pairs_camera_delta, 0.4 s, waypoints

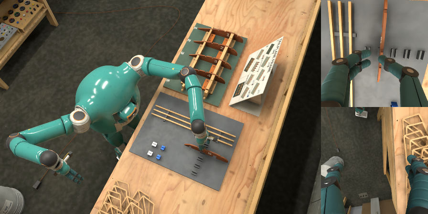R -454 329 1486, 11 46 88, 84 43 -33, 126, tips 0 -75 146, 12 74 147, -12 74 147. L 247 205 1650, 27 46 84, -41 85 -34, 14, tips 0 16 145, 12 -15 147, -12 -15 146. Base. Camera 1681, -6 -45 -89

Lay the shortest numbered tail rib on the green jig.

R: position x=+0 y=+0 z=+0 rotation rx=+0.0 ry=+0.0 rz=+0.0 | L: position x=+0 y=+26 z=+9 rotation rx=-0.1 ry=+0.1 rz=+0.0 grip=+1 thumb thumb_x=+0 thumb_y=+0 thumb_z=+0 index index_x=+0 index_y=+1 index_z=+0 middle middle_x=+0 middle_y=+0 middle_z=+0 | base forward=+0 left=+0 turn_left=+0.0
